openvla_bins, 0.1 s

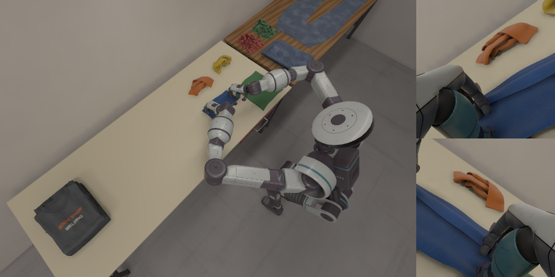R 193 -325 1652, -10 36 93, -72 -67 18, 13, tips 22 41 153, 30 73 154, 6 75 154. L 29 -191 1585, -10 37 92, 73 66 -19, 22, tips 21 -37 153, 30 -79 155, 6 -79 154. Base. Camera 2178, 2 -43 -90

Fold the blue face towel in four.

128 128 128 128 128 128 30 128 128 128 128 129 129 128 128 128 128 128 129 128 128 128 48 128 128 128 128 128 128 128 128 128 128 128 128
